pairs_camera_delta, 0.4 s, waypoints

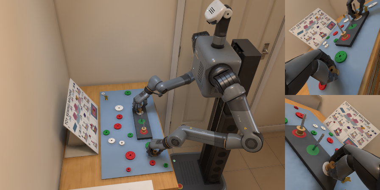R -17 99 1682, -7 79 61, -91 20 -36, 14, tips 16 31 123, 25 63 125, 6 59 124, -13 55 121. L 75 330 1429, -7 77 64, 93 29 -24, 14, tips 17 -32 124, 25 -64 125, 6 -62 125, -14 -59 121. Base. Camera 1181, 2 -78 -63

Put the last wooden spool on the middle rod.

R: position x=+0 y=+2 z=+2 grip=+4 thumb thumb_x=+0 thumb_y=-3 thumb_z=+0 index index_x=+0 index_y=+3 index_z=+0 middle middle_x=+0 middle_y=+2 middle_z=+0 ring ring_x=+0 ring_y=+3 ring_z=+0 | L: position x=+0 y=-24 z=-18 rotation rx=+0.0 ry=-0.6 rz=-0.6 grip=-14 thumb thumb_x=+1 thumb_y=-6 thumb_z=-2 index index_x=+0 index_y=+5 index_z=-1 middle middle_x=+0 middle_y=+3 middle_z=-1 ring ring_x=+0 ring_y=+3 ring_z=+0 | base forward=-1 left=+0 turn_left=+0.0
